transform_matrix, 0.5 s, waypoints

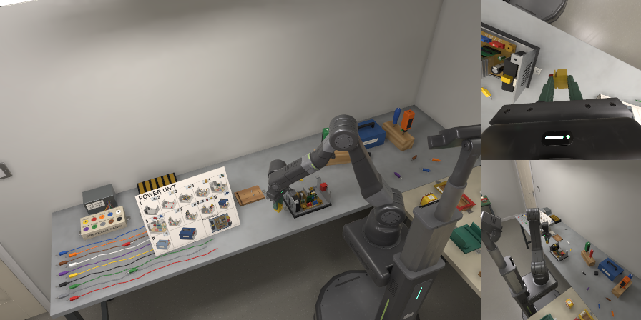R 343 374 112, 0 0 -100, -48 88 0, 26. Base. Camera -732 832 1470, 71 -20 -67, -33 -94 -8
matrix: -0.877 -0.481 0.003 0.343 -0.481 0.877 -0.002 0.374 -0.002 -0.003 -1.000 0.112; gripper: 0.026
base: 0.000 0.000 0.000

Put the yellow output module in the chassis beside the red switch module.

matrix: -0.920 -0.391 0.003 0.358 -0.391 0.920 -0.002 0.320 -0.002 -0.003 -1.000 0.160; gripper: 0.000
